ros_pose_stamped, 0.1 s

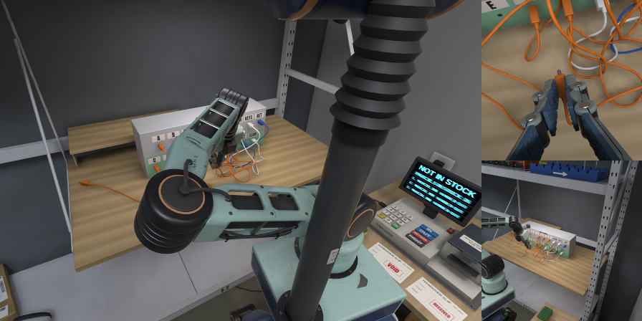R 421 169 90, 44 3 -90, 22 -97 7, 12. Camera -280 349 583, 78 -29 -56, -33 -94 4
pose: {position: {x: 0.4213, y: 0.1694, z: 0.0895}, orientation: {x: 0.967, y: 0.117, z: 0.226, w: 0.010}}
gripper: {position: 0.0117}

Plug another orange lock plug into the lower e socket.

pose: {position: {x: 0.4376, y: 0.2018, z: 0.0795}, orientation: {x: 0.948, y: 0.104, z: 0.300, w: -0.016}}
gripper: {position: 0.0000}
